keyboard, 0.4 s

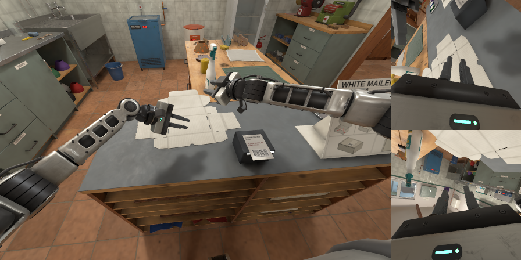R 59 297 527, -55 36 75, -59 47 -66, 37. L -41 390 414, 82 51 25, -27 73 -62, 18. Base. Head -10 46. Camera 503, 0 72 70, 100 0 0

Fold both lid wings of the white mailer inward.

R> d6 f75 w11 k26 e20 j11 x36 L> a15 f48 w36 i17 e9 j33 x18
